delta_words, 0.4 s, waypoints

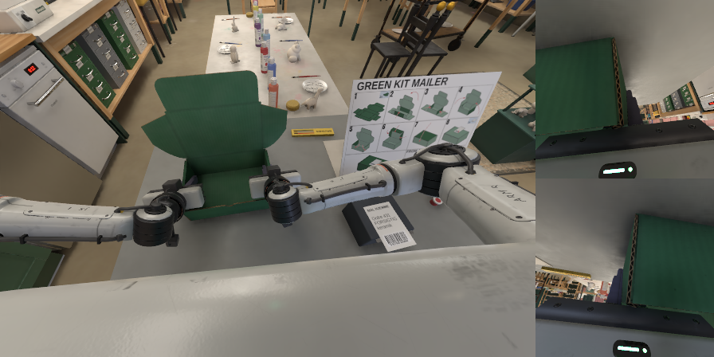R -1 483 354, -13 61 78, -99 0 -17, 10. L -246 484 310, -14 62 78, -99 0 -17, 10. Base. Head -5 57. Camera 514, 0 84 55, 100 0 0

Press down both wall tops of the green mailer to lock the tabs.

R left 1 down 16 away 2 tipaway 1 ccw 1 open 35 L down 16 away 2 tipaway 1 open 34 B500500500
